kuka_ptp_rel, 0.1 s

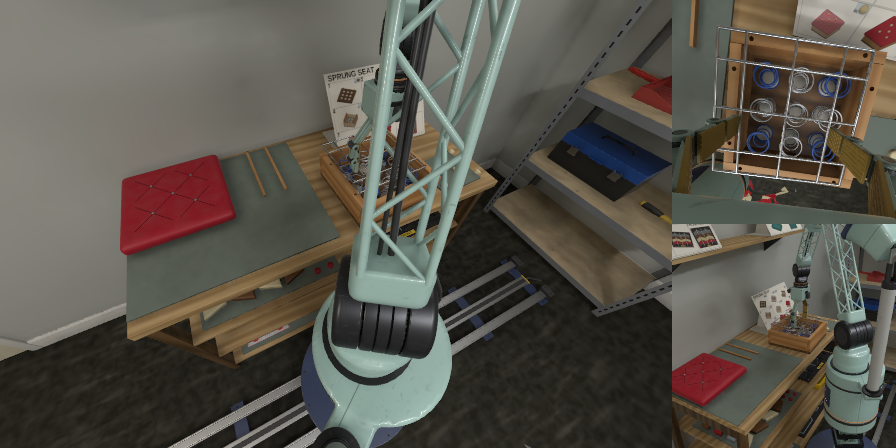R joints 66 21 133 3 27 -40, 249 -469 148, 2 2 -100, -48 -88 -3, 160. Torso joints 108. Base. Head -58 54. Camera 18 148 687, 31 -50 -81, -85 -53 0

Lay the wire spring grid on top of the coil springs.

PTP_REL {A1 0.70, A2 0.65, A3 0.08, A4 0.04, A5 -0.75, A6 -0.74}
GRIP(148.0)
